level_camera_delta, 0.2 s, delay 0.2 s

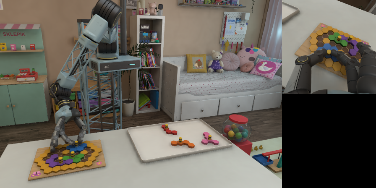R -291 494 783, 43 63 -65, -78 -10 -62, 9, tips 0 -18 175, 30 94 176, 0 14 178, -30 95 176. Camera 541, 1 32 95, 100 -2 0

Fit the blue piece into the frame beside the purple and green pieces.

R500501500500500500503t500498500i500500500m500501500
